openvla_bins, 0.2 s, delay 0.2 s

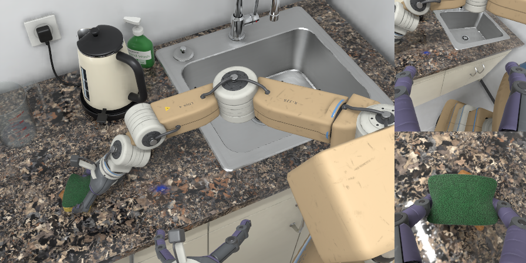R -283 151 1180, -60 46 65, 7 -78 62, 70, tips 0 -43 146, 0 44 147. L 7 167 809, 17 -38 91, 96 -16 -24, 126, tips 0 75 146, 0 -74 147. Camera 1941, -1 -62 -78

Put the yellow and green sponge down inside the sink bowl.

130 132 124 128 128 128 111 128 128 128 128 127 127 128 128 128 128 128 128 255 128 128 128 128 128 128
